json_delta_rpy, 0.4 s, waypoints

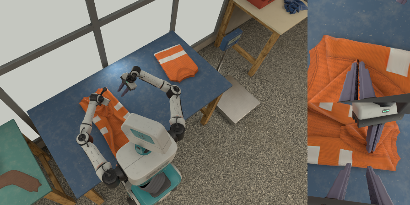R 587 -151 146, 18 44 -88, 98 2 21, 36. L 649 -50 41, 26 -39 -88, -89 -45 -7, 4. Base. Camera -298 249 1684, 38 -31 -87, -60 -80 3

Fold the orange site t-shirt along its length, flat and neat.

{"right": {"position": {"x": 0.0, "y": -0.1, "z": -0.1}}, "left": {"position": {"x": 0.3, "y": -2.3, "z": -2.4}, "rotation": {"roll": -0.1, "pitch": -0.1, "yaw": -0.6}, "grip": 0.05}}
